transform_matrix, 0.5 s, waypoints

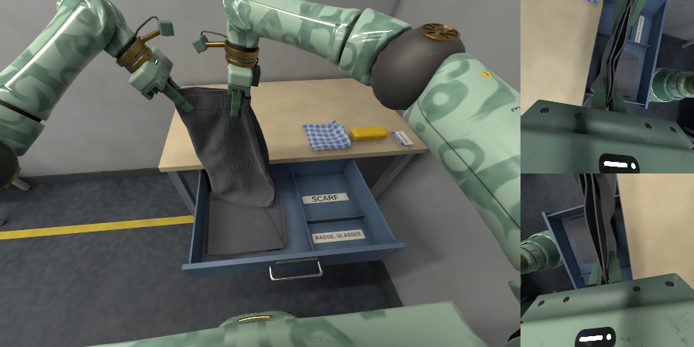R 582 13 1089, 1 20 -98, 100 -1 0, 6. L 587 127 1107, 1 -53 -85, -100 0 -1, 7. Base. Head -6 52. Camera 135 -7 1388, 62 -6 -79, -10 -100 0
right matrix: 0.009 1.000 0.006 0.582 0.980 -0.010 0.198 0.013 0.198 0.004 -0.980 1.089; gripper: 0.006
left matrix: -0.005 -1.000 0.010 0.587 -0.851 -0.001 -0.525 0.127 0.525 -0.011 -0.851 1.107; gripper: 0.007
base: 0.000 0.000 0.000
head: -0.100 0.902

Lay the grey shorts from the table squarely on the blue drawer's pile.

right matrix: 0.008 1.000 0.006 0.468 0.978 -0.009 0.207 0.015 0.208 0.004 -0.978 1.059
left matrix: -0.005 -1.000 0.011 0.472 -0.855 -0.002 -0.519 0.128 0.519 -0.012 -0.855 1.078; gripper: 0.005
